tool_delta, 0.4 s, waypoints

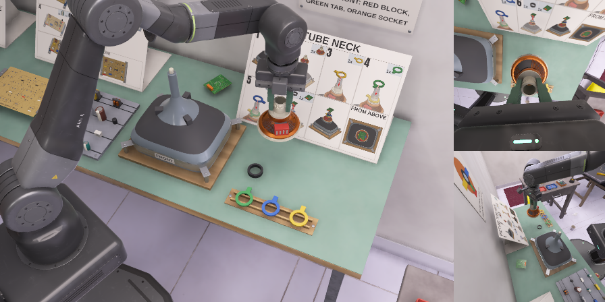R 90 886 843, 0 100 0, 98 0 -19, 29. Base. Camera 1878, -3 78 62, 100 4 0

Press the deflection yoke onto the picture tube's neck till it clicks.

R519382390501500544471 B500500500
